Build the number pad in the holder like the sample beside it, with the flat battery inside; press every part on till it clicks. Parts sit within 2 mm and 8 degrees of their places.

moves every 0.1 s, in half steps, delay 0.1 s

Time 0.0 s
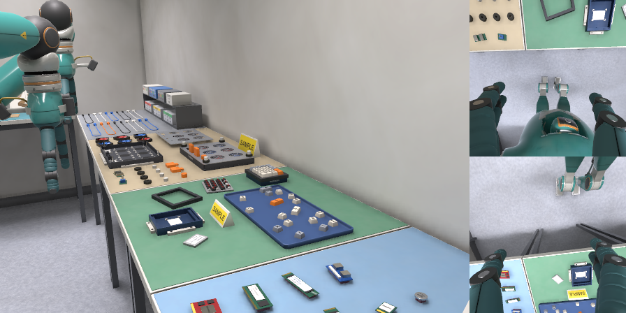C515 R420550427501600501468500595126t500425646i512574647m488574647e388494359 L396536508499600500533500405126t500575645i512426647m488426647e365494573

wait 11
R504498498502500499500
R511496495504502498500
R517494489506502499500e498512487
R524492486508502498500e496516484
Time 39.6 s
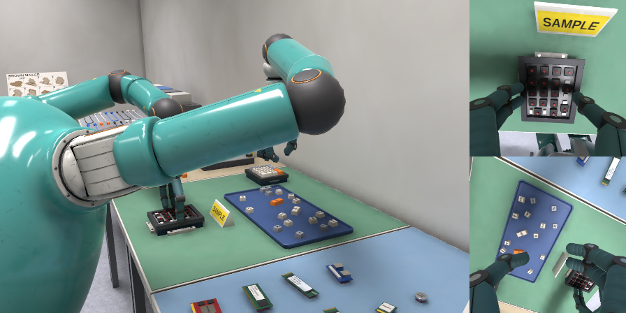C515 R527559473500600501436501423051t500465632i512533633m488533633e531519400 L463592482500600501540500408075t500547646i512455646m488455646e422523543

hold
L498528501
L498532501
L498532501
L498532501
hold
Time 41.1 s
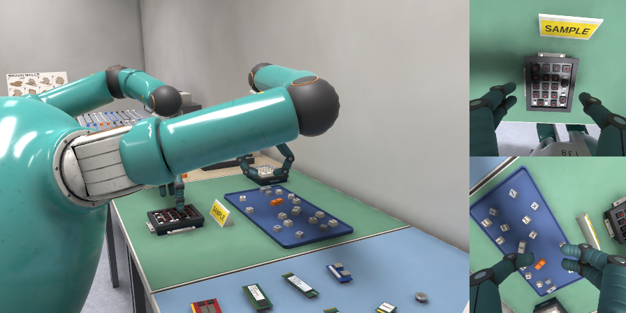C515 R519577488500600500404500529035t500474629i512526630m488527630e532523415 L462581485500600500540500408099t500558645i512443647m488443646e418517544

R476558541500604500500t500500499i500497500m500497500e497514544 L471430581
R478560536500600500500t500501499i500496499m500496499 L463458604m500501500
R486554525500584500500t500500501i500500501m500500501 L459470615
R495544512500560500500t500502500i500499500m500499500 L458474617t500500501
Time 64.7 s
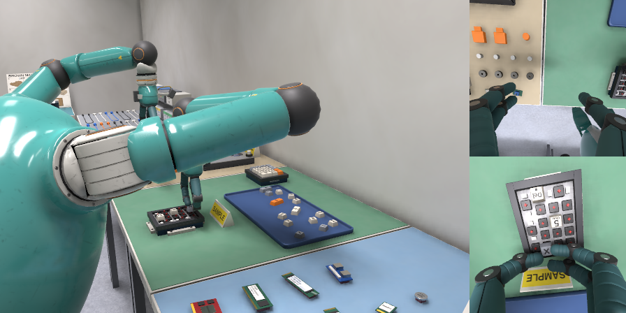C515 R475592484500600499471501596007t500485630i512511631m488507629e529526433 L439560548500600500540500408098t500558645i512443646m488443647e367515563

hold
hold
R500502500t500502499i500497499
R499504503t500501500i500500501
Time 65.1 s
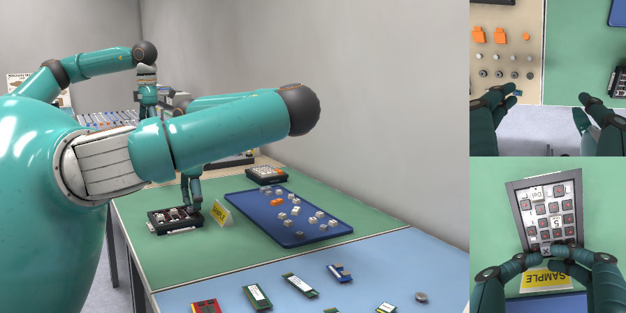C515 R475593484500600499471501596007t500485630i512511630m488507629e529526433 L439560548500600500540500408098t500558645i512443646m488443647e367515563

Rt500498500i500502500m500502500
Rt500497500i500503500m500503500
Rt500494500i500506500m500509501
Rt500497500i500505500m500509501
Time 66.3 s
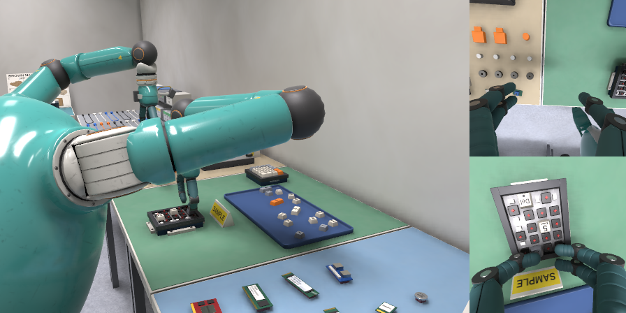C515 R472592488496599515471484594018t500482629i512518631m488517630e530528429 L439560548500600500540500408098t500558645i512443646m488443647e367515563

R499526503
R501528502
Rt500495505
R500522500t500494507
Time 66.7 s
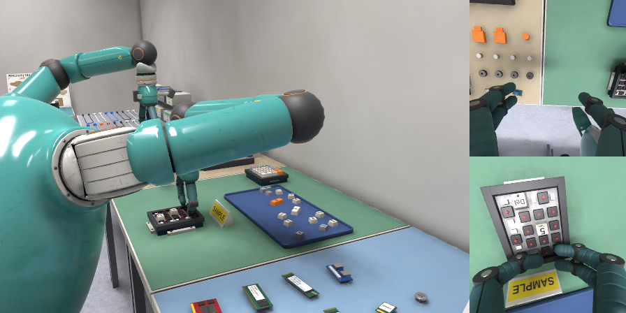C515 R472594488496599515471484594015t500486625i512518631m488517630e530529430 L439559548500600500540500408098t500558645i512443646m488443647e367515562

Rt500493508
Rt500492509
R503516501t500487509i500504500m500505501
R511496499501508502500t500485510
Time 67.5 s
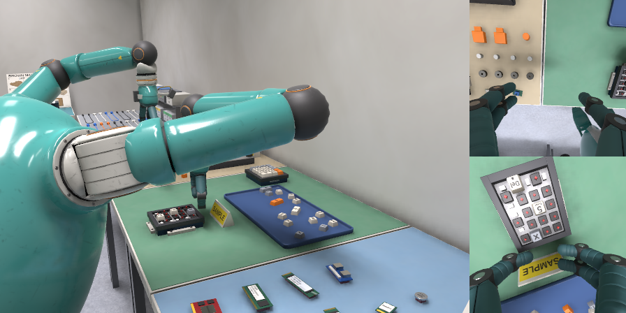C515 R486588487500599512498488599035t500469634i512521631m488521630e532526421 L439559548500600500540500408098t500558645i512443646m488443647e367515563

R622496488491566500500t500508495e506492441
R623500492492566502500e503492452
R623500490492566502500
R623504490492566502500
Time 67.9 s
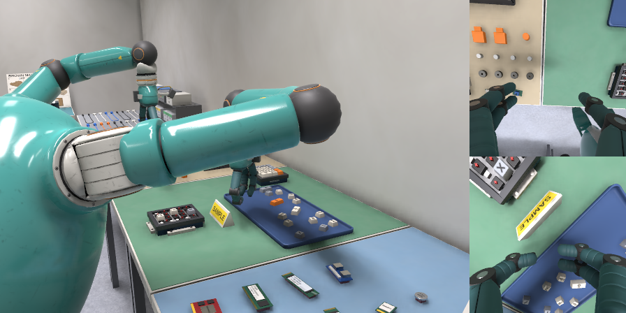C515 R513588485502600505547495588028t500477630i512521631m488521630e533525410 L439560548500600500540500408098t500558645i512443646m488443647e367515563

R614512490493562504500
R580530494495550503500
R543542496496534502500
R515530499498518501500
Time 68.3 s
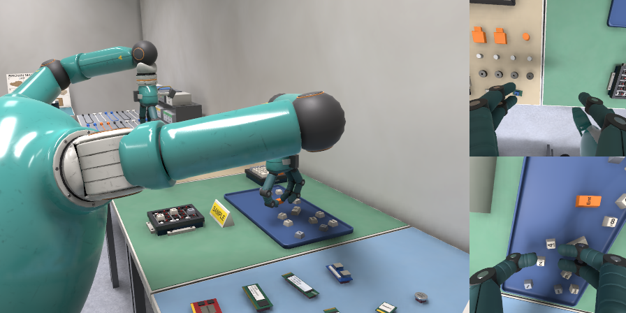C515 R531594483500600500576500564027t500477630i512521631m488521630e533528409 L439559548500600500540500408098t500558645i512443646m488443647e367515563

hold
hold
hold
hold
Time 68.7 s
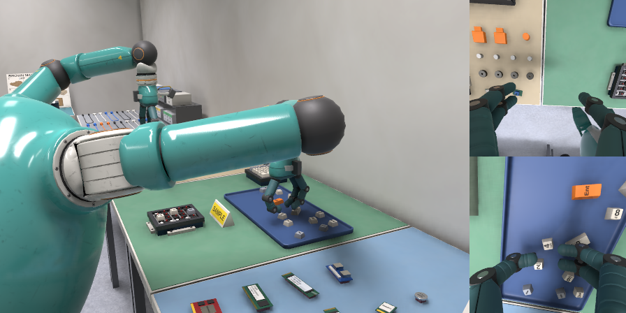C515 R531595483500600500578500562027t500477630i512521631m488521630e533529409 L439559548500600500540500408098t500558645i512443646m488443647e367515563

hold
R501512502500496500500t500503500i500495500m500495500
R501524502500492500500
R500522500t500503500i500495500
R500514500t500504500i500495500m500495500
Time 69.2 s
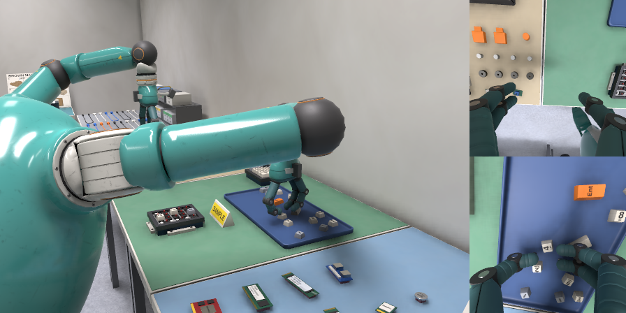C515 R531598483500600500576500565021t500479630i512518631m488518630e534530409 L439560548500600500540500408098t500558645i512443646m488443647e367515563

Ri500495500m500495500
Rt500504500i500495500
Rt500504499i500495499m500495500
Rt500504499
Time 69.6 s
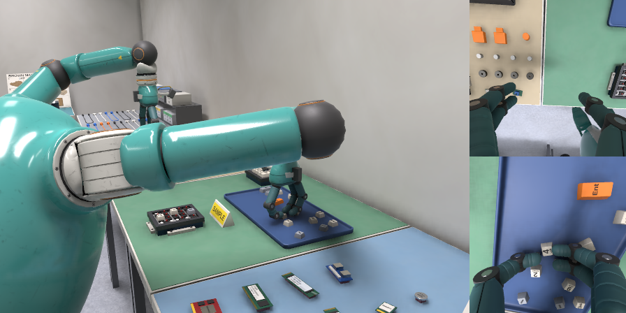C515 R531599483500600500576500565012t500483630i512512631m488513630e534531409 L439560548500600500540500408098t500558645i512443646m488443647e367515563

Rt500504500i500498500
Rt500500499i500498499m500500499
Rt500502498i500496498m500499499
R500498500500498500500
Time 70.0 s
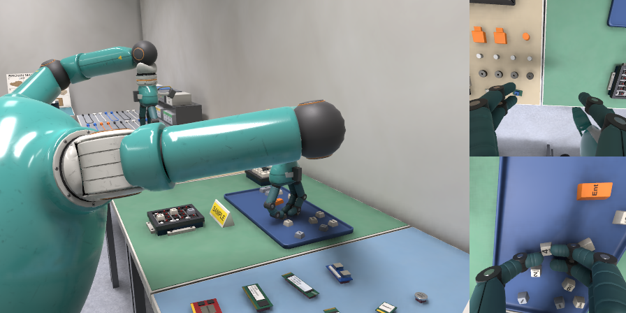C515 R531599483500600500576500565009t500485630i512511631m488510630e534530409 L439560548500600500540500408098t500558645i512443646m488443647e367515563

R498480501500492500500t500504498i500495498m500498499
R494460501500482500500m500498500e496478497
R476452501500458500500
R453454504500432500500
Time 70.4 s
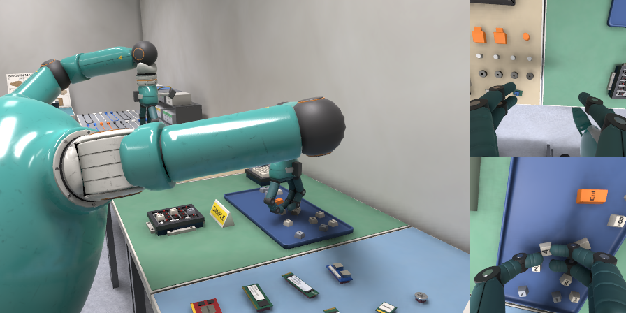C515 R530593483500600500568500573008t500485629i512512631m488508629e533527409 L439560548500600500540500408098t500558645i512443646m488443647e367515563

R432470507500414500500
R415488509500408500500
R409498510500406500500e497496530
R409500510499404503500e496496538
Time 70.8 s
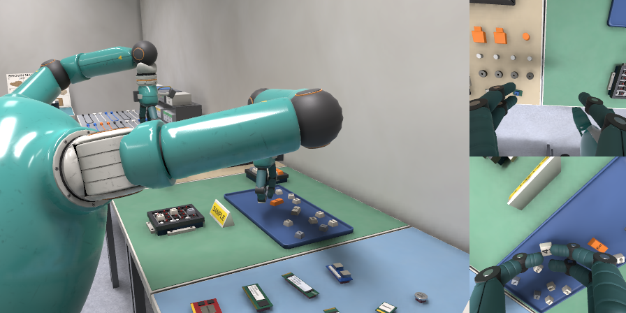C515 R514588485501600500510500599007t500485629i512512632m488508630e533526413 L439560548500600500540500408098t500558645i512443646m488443647e367515563

R409500510499404503500e495498543
R411500509500404500500
R409500510500404500500
R409500510499404503500
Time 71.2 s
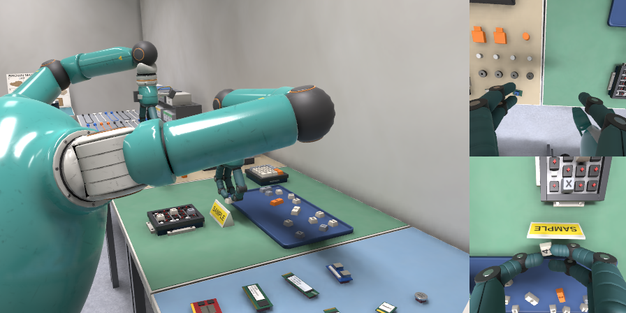C515 R494588487501600500440500580007t500485629i512512632m488508630e531526424 L439560548500600500540500408098t500558645i512443646m488443647e367515563

R409500510499404503500
R411500509501406502500e479498564
R413500510501406502500
R417502508500410500500
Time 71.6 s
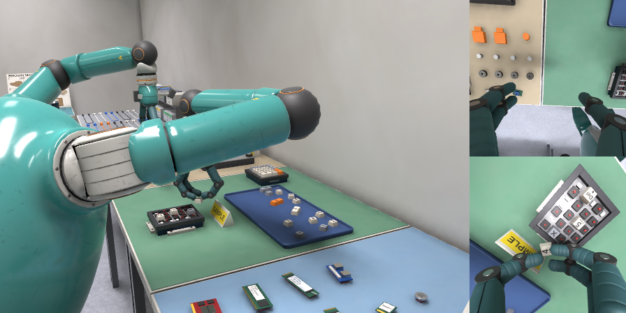C515 R474588489500600500402500520007t500485629i512512632m488508630e526527439 L439559548500600500540500408098t500558645i512443646m488443647e367515563

R432508507500428500500
R453512505501450502500t500502499i500494497
R477510503499474503500
hold
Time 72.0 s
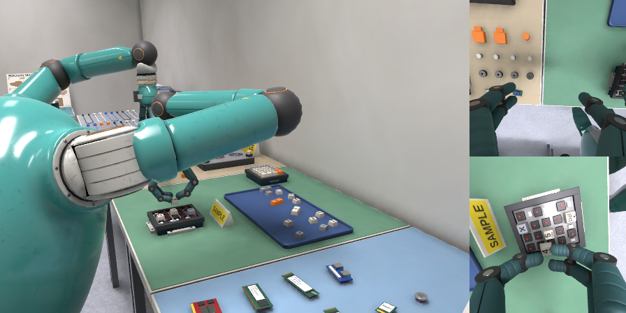C515 R460590490500600500404500472007t500485629i512511631m488508630e522530448 L439560548500600500540500408098t500558645i512443646m488443647e367515563

R502500499500500500500
hold
R500500500500500500500
R496504497500496500500
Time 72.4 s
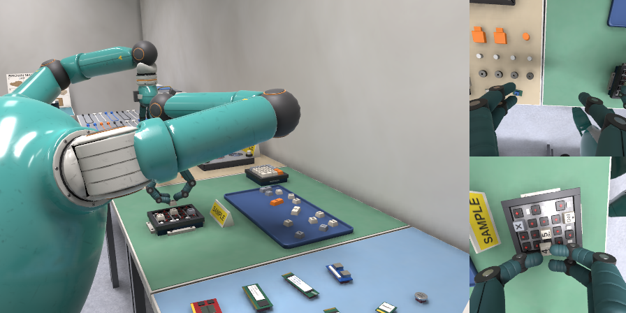C515 R460590490500600500404500471008t500485630i512511631m488508630e522530448 L439560548500600500540500408098t500558645i512443646m488443647e367515563

R496510496500494500500
R496512497500494500500
R499512498
R500508500500500500500
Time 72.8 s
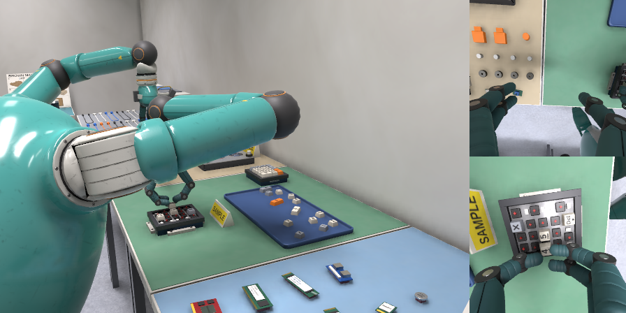C515 R460592490500600500406500467008t500485630i512511631m488508630e522531449 L439560548500600500540500408098t500558645i512443646m488443647e367515563

hold
hold
hold
R500500500500502500500t500502499i500497498
R501502502500504500500t500499500i500499500
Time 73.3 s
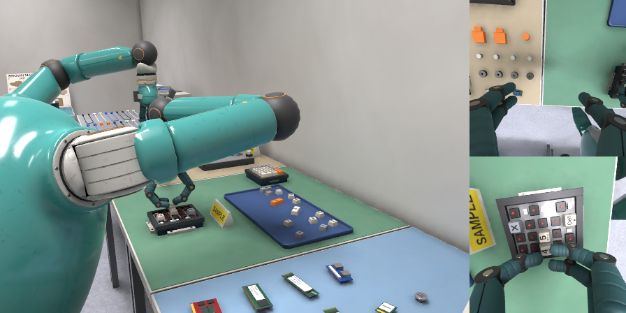C515 R460593490500600500405500467008t500485630i512511631m488508630e522531449 L439560548500600500540500408098t500558645i512443646m488443647e367515563

R501502502500504500500t500498500i500502500m500502500
R500502500t500497500i500503500m500503500
Rt500495500i500507500m500508500
Rt500498500m500508501
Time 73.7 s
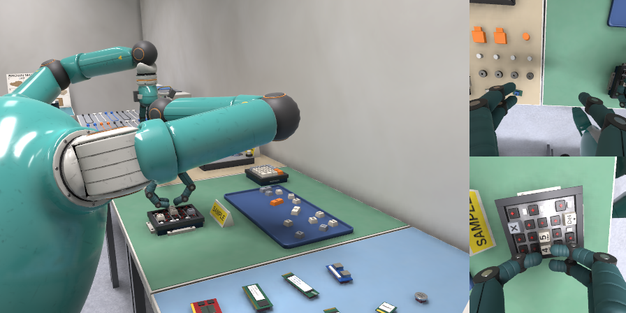C515 R460593490500600500405500469012t500482630i512513631m488510630e522532449 L439560548500600500540500408098t500558645i512443646m488443647e367515563

hold
R500498500
R498494496498500505500i500500499
R495488494496500513500
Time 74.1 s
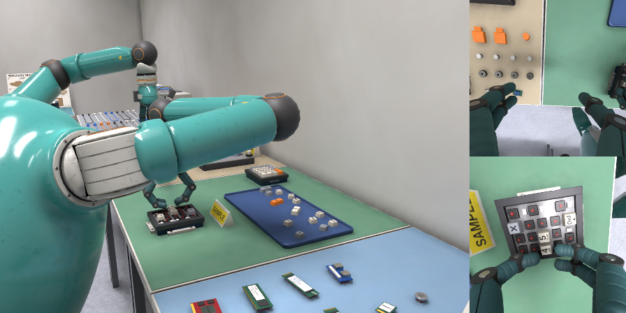C515 R460593490500600500405500469019t500481630i512518631m488517630e522532448 L439560548500600500540500408098t500558645i512443646m488443647e367515563

R489492487493500521500m500501500
R485500483493500521500
R487512487496500513500
R493522495e504510496
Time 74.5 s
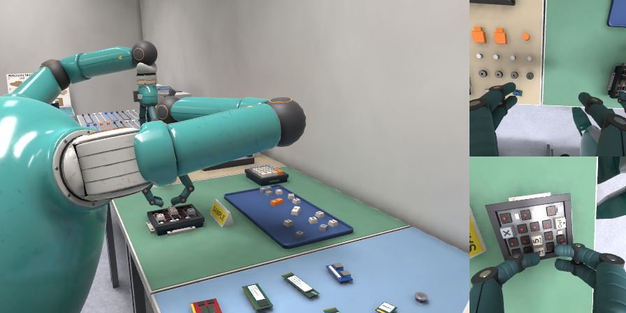C515 R457592487486599496406485470019t500481630i512517630m488517630e525535444 L439560548500600500540500408098t500558645i512443646m488443647e367515563

R496524497
R497526499
R499524498t500496505
Rt500495506
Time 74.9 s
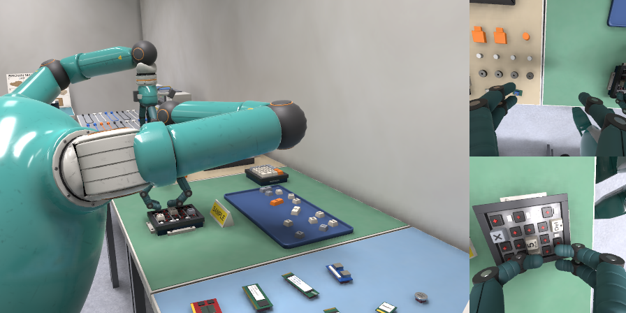C515 R456594487486599496406485470015t500485624i512517630m488518630e525535445 L439559548500600500540500408098t500558645i512443646m488443647e367515563

Rt500493508
Rt500492509
R498516496497500504500t500487510i500504500m500504500
R504496496497506504500t500485510
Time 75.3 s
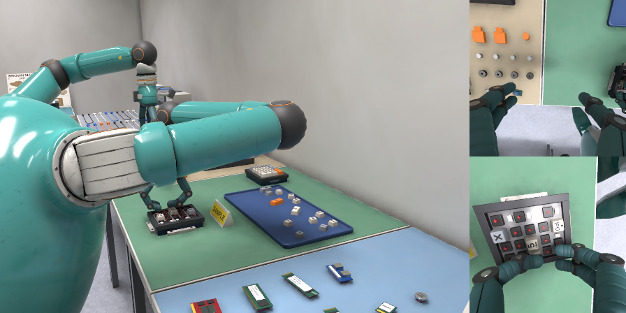C515 R456594487486599496406486470016t500485625i512518630m488518630e525535445 L439560548500600500540500408098t500558645i512443646m488443647e367515563

R521474494498514501500t500484510
R560470490499530498500t500485507
R591478486500544496500t500498500
R608488484500550496500t500506496
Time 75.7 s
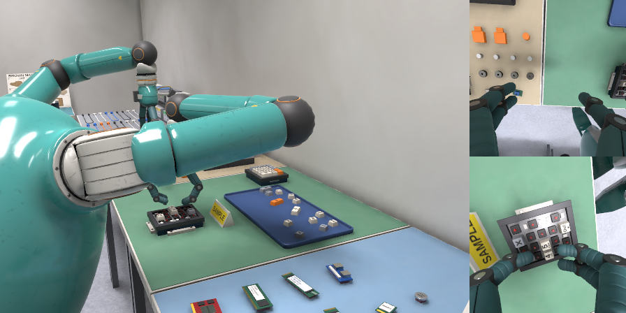C515 R468589485487599499401487490035t500470634i512521631m488521631e529532433 L439559548500600500540500408098t500558645i512443646m488443647e367515563

R613496484499552494500t500508495e524486405
R612500482499552494500e513482411
R612500482498554492500
R613500484498552492500
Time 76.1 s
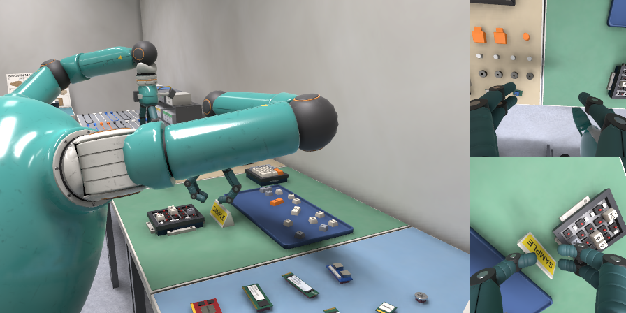C515 R493588481491600503405491530027t500477630i512521631m488521631e533529413 L439560548500600500540500408098t500558645i512443646m488443647e367515563

R613500484496552493500
R611500485496552493500
R611502485496552493500
R608506484496550496500
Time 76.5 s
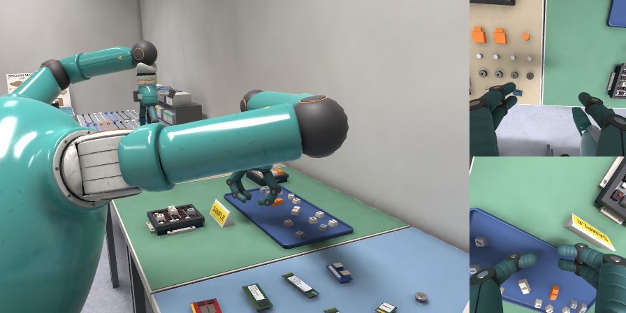C515 R518588478497600503424496565027t500477629i512521631m488521631e533528402 L439559548500600500540500408098t500558645i512443646m488443647e367515563

R600516486496548496500e499502485
R567530491496538496500e500502496
R534538496498526496500
R511526499498514496500
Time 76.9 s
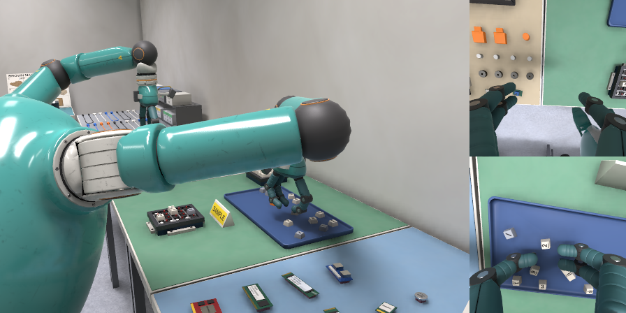C515 R534594475499600500446500584027t500477629i512521631m488521631e533529401 L439560548500600500540500408098t500558645i512443646m488443647e367515563

R502510499499504498500
hold
hold
R500512500t500503500i500496500m500496500
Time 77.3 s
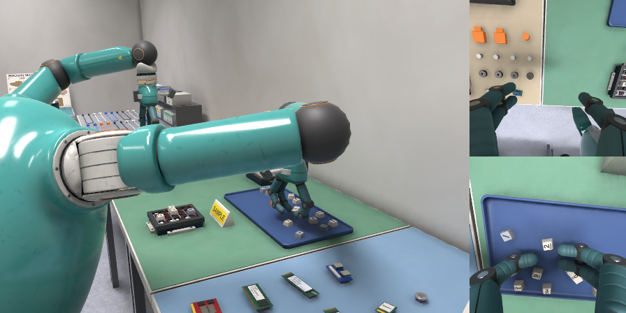C515 R534595475500600500448500585027t500477629i512521631m488521631e533530401 L439559548500600500540500408098t500558645i512443646m488443647e367515563

R500522500i500495500m500495500
R500520500t500503500i500495500m500495500
R498512501t500504500i500495500m500495500
R498506501i500495500m500495500
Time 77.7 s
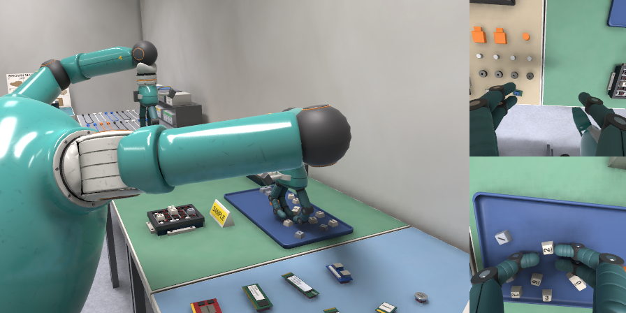C515 R534599475500600500448500585018t500481630i512516631m488516631e534531401 L439560548500600500540500408098t500558645i512443646m488443647e367515563

R500502500t500504500i500495500m500495500
Rt500504500i500496500m500495500
Rt500504500i500497500
Rt500504500
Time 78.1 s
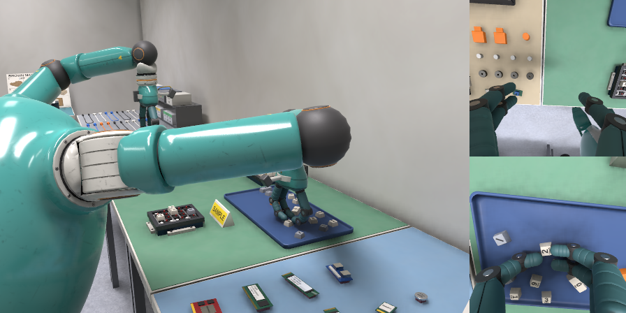C515 R534599475500600500448500585009t500485630i512512631m488511631e534531401 L439560548500600500540500408098t500558645i512443646m488443647e367515563

Rt500500499i500498499
Rt500502498i500496498m500499499
R498496501500498500500
R494470501500492500500t500504498i500495498m500497499
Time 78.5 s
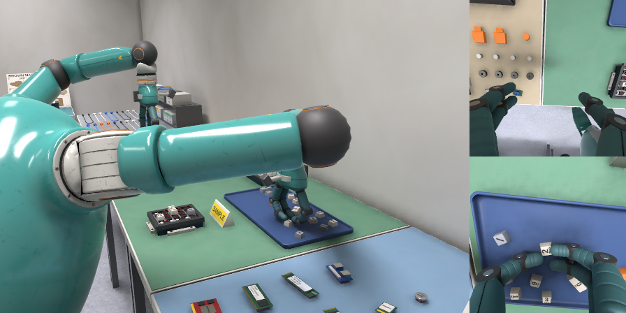C515 R534599475500600500447500585008t500485630i512511631m488509630e534531401 L439560548500600500540500408098t500558645i512443646m488443647e367515563

R481444503500482500500
R441448507500464500500
R401464512500448500500
R381482513500442500500e499488534
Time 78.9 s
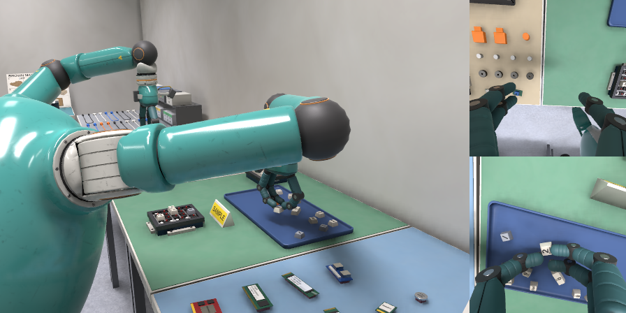C515 R522589477501600500427500569007t500485630i512512631m488507629e533528403 L439559548500600500540500408098t500558645i512443646m488443647e367515563

R377494513500440500500
R376500515499440503500
R376500515499440503500
R376502515501442502500
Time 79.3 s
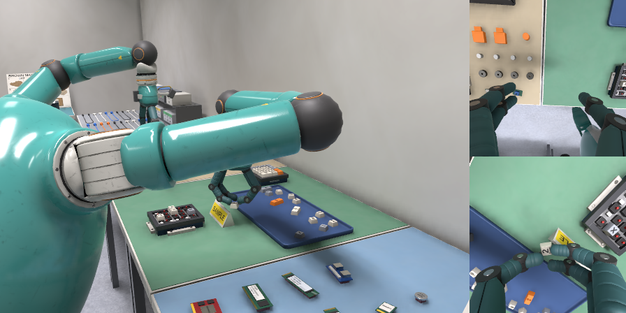C515 R494588480500600500404500529007t500485630i512512631m488507629e533528416 L439559548500600500540500408098t500558645i512443646m488443647e367515563

R374500516501442502500
R376500515498440501500e473498607
R381502513498442501500e463498608
R405508512501456502500e466502584
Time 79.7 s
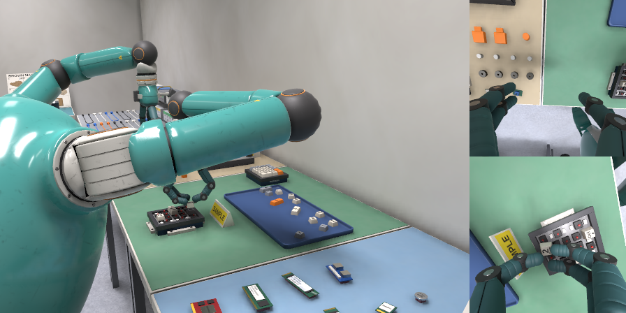C515 R467588483501600500401501485007t500486630i512512632m488507629e527528439 L439559548500600500540500408098t500558645i512443646m488443647e367515562

R437512507501470502500
R468508503501484502500
hold
R500502500
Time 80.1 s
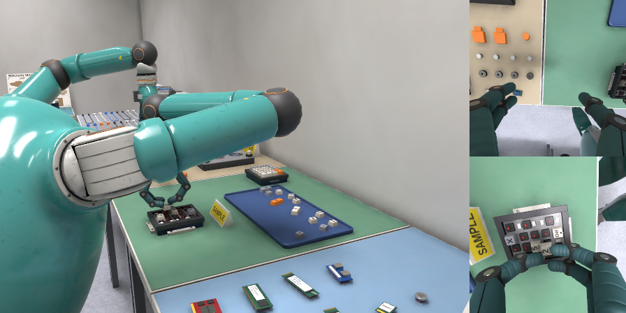C515 R458590484500600500404500471007t500486630i512512632m488507629e523529447 L439560548500600500540500408098t500558645i512443646m488443647e367515563

R502502499500500500500
hold
R498504501500496500500
R498508501500494500500
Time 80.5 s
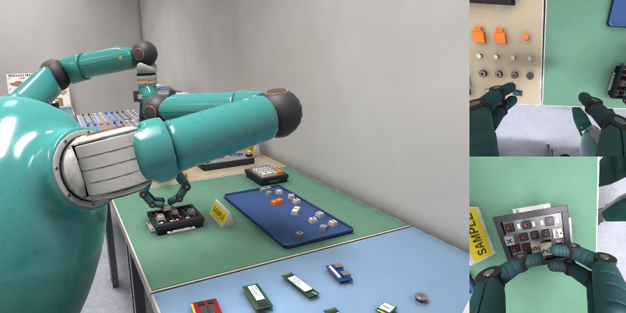C515 R458590484500600500405500469007t500486630i512512632m488507629e523530447 L439560548500600500540500408098t500558645i512443646m488443647e367515563

R498510501
R500510500
Rt500503499i500494497
R500502500
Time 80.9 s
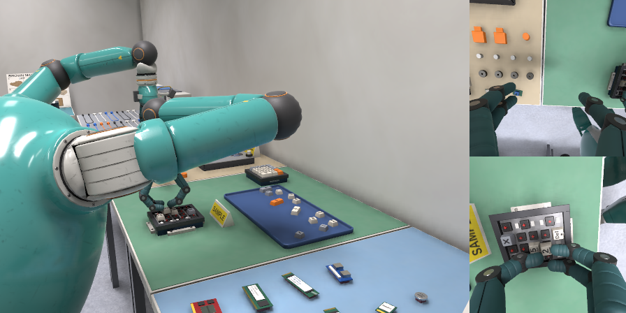C515 R458592484500600500405500468007t500485630i512512631m488507629e523531447 L439560548500600500540500408098t500558645i512443646m488443647e367515563

hold
hold
R500502500t500502499i500497498
R500504500500502500500t500500499i500501500
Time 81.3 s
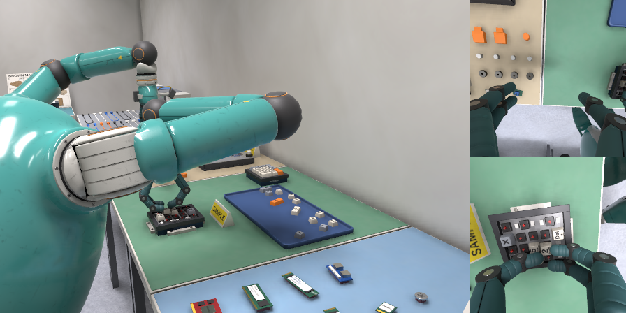C515 R457593484500600500405500468007t500485631i512511631m488507629e523531448 L439560548500600500540500408098t500558645i512443646m488443647e367515563

Rt500498500i500502500m500502500
Rt500497500i500503500m500503500
Rt500494500i500506500m500509501
Rt500497500m500509501
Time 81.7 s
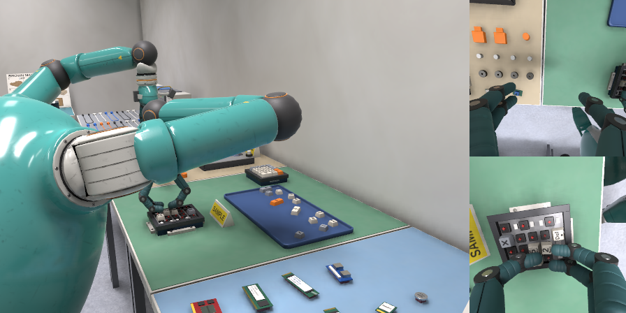C515 R457593484500600500405500469013t500482630i512514631m488510630e523531448 L439560548500600500540500408098t500558645i512443646m488443647e367515563

hold
Rt500501499i500501499
R499498498499500503500
R496492496497500508500
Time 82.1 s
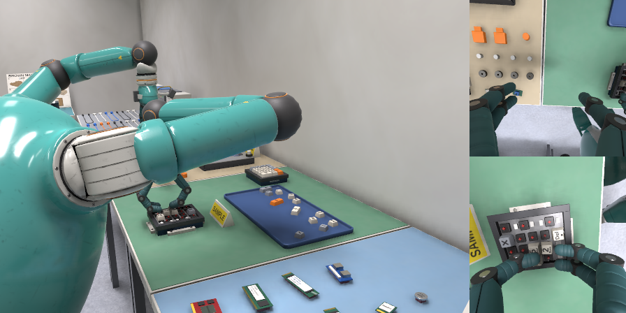C515 R457593484499600500405500469019t500481629i512517631m488517630e523531447 L439560548500600500540500408098t500558645i512443646m488443647e367515563

R494490492494500514500
R487494484493500521500
R484502481495500521500
R487516488496500511500
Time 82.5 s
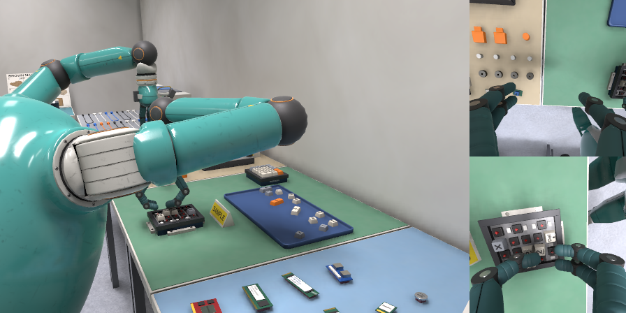C515 R455592481486599496406486469019t500481629i512517630m488517630e526534443 L439560548500600500540500408098t500558645i512443646m488443647e367515563

R494524496
R496526500
R496526497t500497504
Rt500496506
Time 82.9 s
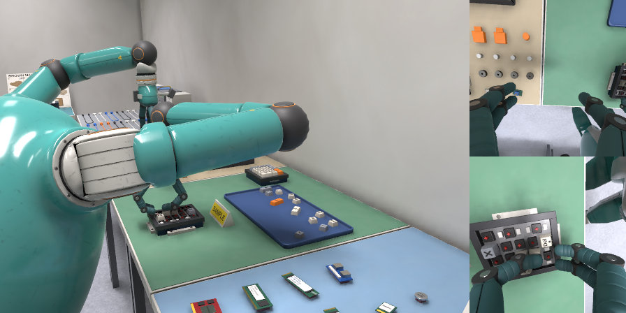C515 R454594480487599497406486469015t500485625i512517630m488517630e526536443 L439559548500600500540500408098t500558645i512443646m488443647e367515563

R496524497t500495507
Rt500494508
hold
Rt500492509
